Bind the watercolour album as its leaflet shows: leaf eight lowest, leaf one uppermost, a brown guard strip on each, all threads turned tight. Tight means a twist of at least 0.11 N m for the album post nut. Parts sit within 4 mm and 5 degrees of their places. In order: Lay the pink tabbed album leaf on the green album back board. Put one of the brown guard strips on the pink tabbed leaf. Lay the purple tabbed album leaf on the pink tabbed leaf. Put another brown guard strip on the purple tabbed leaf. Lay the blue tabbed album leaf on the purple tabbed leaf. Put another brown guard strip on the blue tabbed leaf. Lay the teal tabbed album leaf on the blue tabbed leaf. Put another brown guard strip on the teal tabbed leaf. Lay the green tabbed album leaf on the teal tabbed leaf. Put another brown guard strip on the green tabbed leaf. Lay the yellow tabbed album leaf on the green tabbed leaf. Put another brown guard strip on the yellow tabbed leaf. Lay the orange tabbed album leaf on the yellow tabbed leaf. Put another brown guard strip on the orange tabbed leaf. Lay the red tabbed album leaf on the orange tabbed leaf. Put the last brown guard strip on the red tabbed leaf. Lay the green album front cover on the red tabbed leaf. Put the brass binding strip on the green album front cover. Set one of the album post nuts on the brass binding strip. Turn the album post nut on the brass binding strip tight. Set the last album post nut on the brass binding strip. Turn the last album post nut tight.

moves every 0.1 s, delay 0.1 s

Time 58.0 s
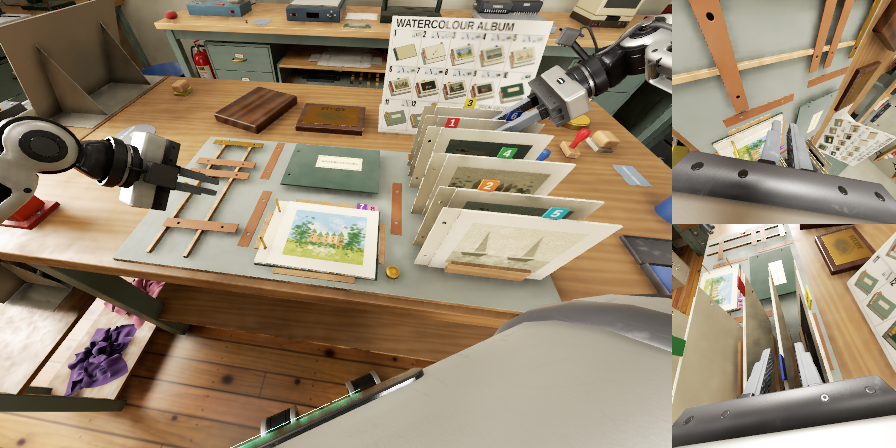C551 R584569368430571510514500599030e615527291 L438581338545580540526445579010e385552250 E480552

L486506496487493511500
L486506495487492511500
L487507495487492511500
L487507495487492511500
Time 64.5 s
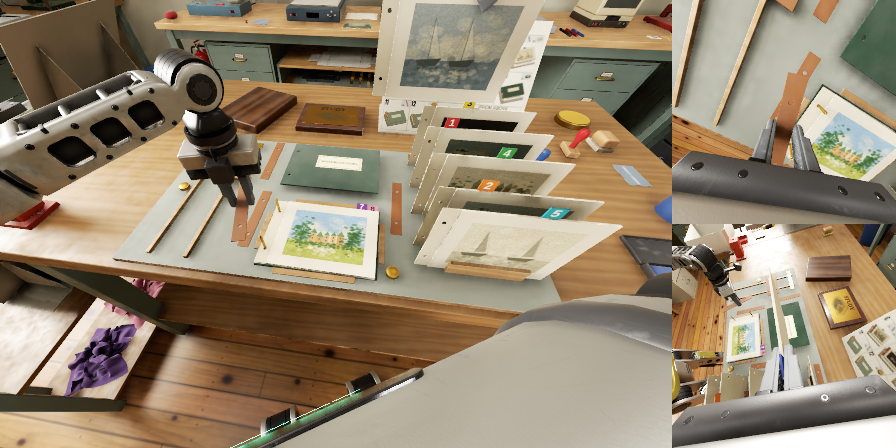C551 R554518373430571510514500599004e603514305 L456585332500600500600500508023e408538279 E480552

R494492501 L512497501500514500500
R496494500 L510501501500513500500
R498497500 L508508500500510500500
L506513500500506500500
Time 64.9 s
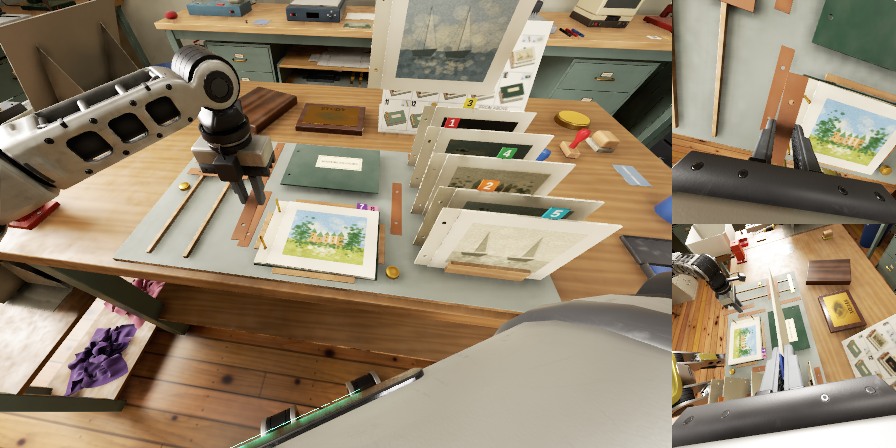C551 R552515373430571510514500599004e602513306 L460586333500600500599500489023e412538280 E480552

L503514500500503499500
L501510500
hold
L499501500
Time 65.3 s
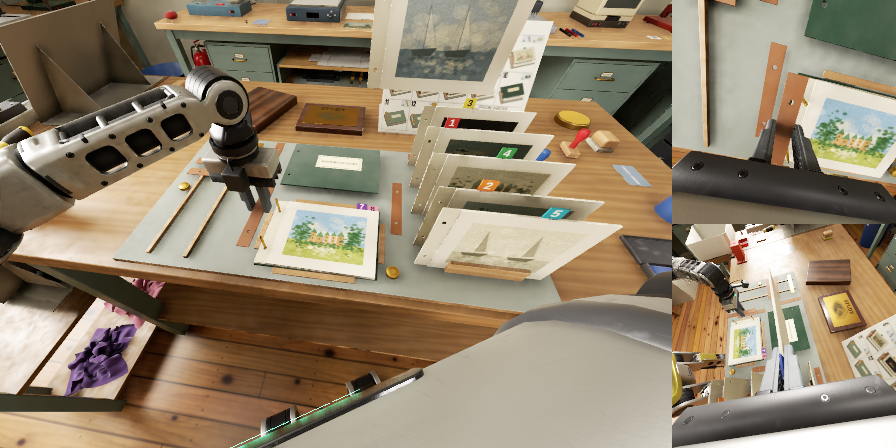C551 R552516373430571510514500599004e602513306 L461590333501600500599499486023e412541280 E480552

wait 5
L501500500
L504500499500500501500
L505500499
L505500499
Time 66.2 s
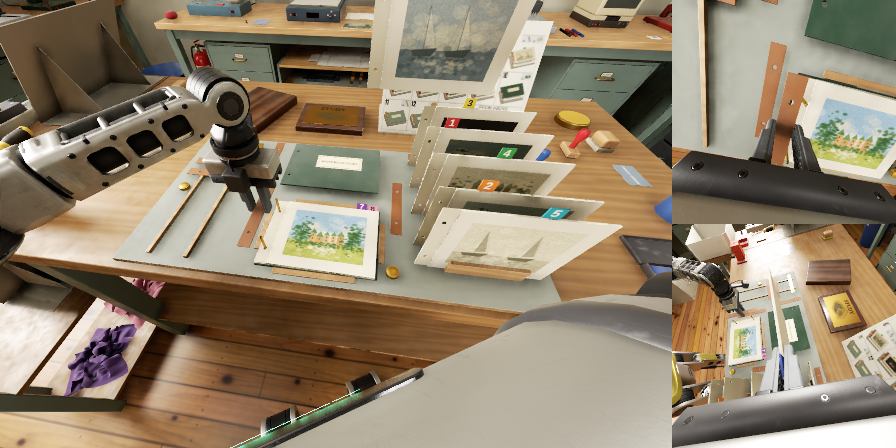C551 R552516373430571510514500599004e602513306 L462590332500600500599500486023e413541281 E480552

L505501499
L506501499
L506501499
L505501499
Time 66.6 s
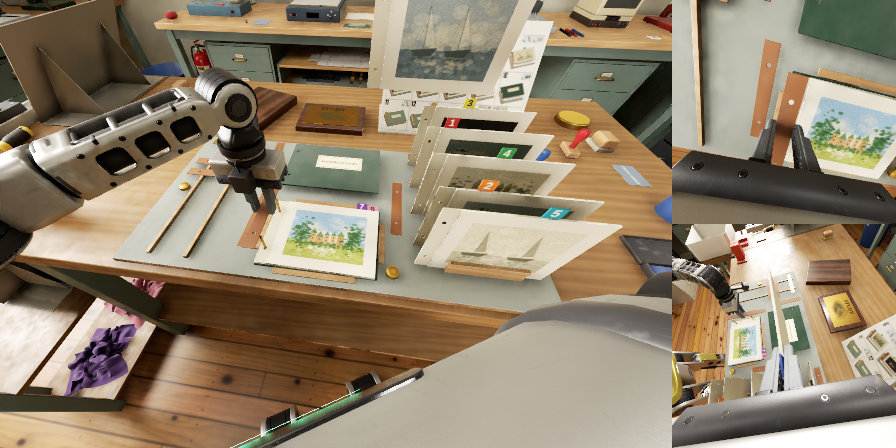C551 R552516373430571510514500599004e602513306 L465591332500600500599500486023e414541281 E480552

L505501499
L504502499499500500500
L503504499
L501505499
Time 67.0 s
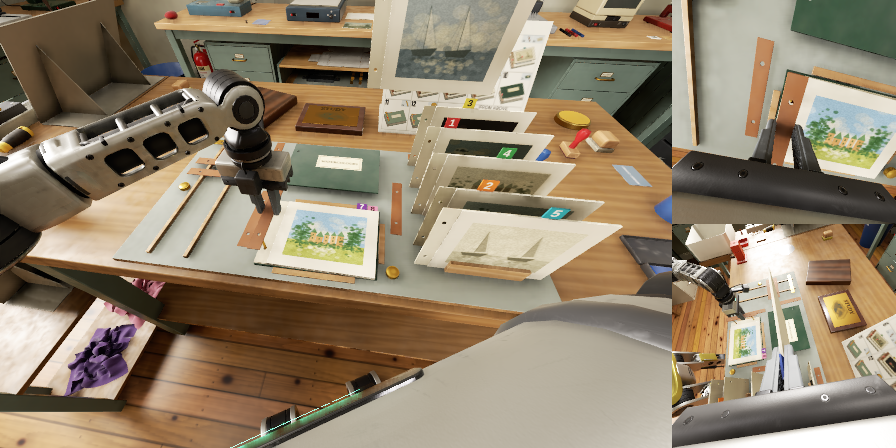C551 R552516373430571510514500599004e602513306 L466592332500600499599500486023e415541282 E480552

L500505500
L500505500
L500506500
L500506500
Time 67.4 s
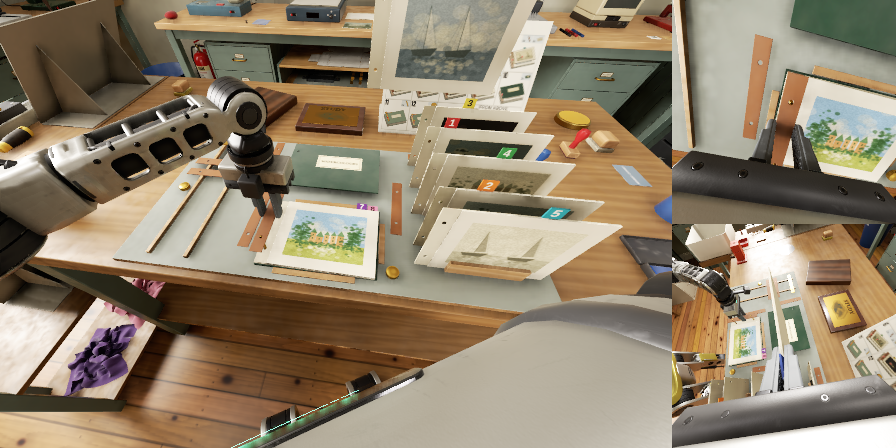C551 R552516373430571510514500599004e602513306 L467594332500600499599500486023e416543281 E480552

L500505500
L500505500
L500505500
L500505500
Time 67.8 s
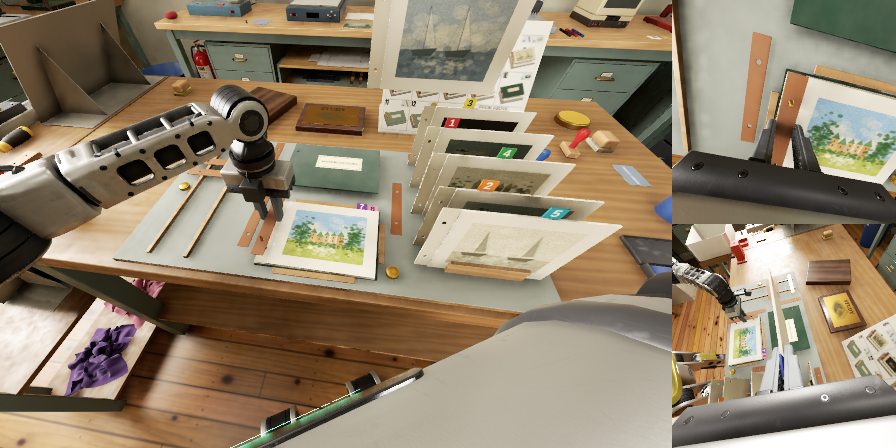C551 R552516373430571510514500599004e602513306 L467596332500600499599500486023e416544281 E480552

L500505500
L500505500
L500506500
L500506500
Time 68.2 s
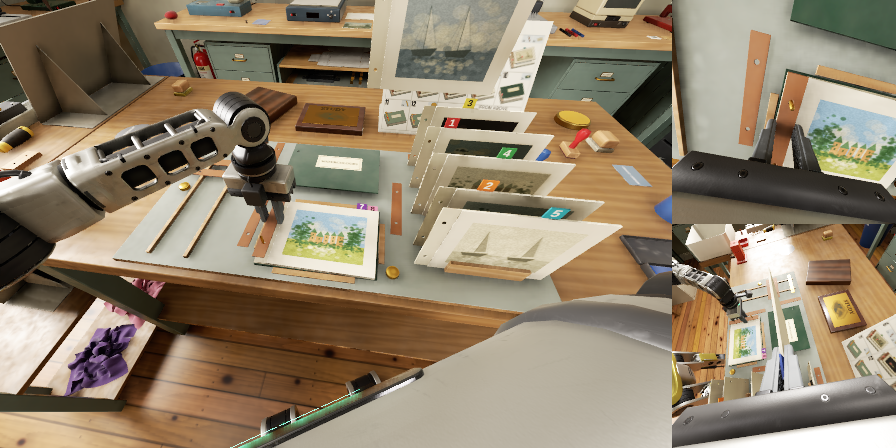C551 R552516373430571510514500599004e602513306 L467599332500600499599500486023e416545281 E480552

L500505500
L500505500
L500504500
hold
